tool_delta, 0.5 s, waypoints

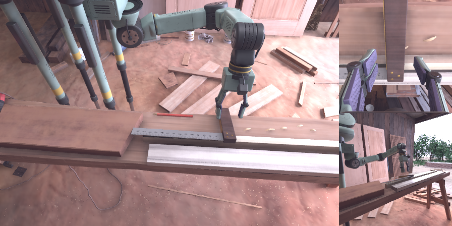R 198 555 437, -2 96 -28, 100 0 -8, 62. Camera 646, 0 79 62, 100 0 0

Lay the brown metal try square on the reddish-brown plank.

R500500549
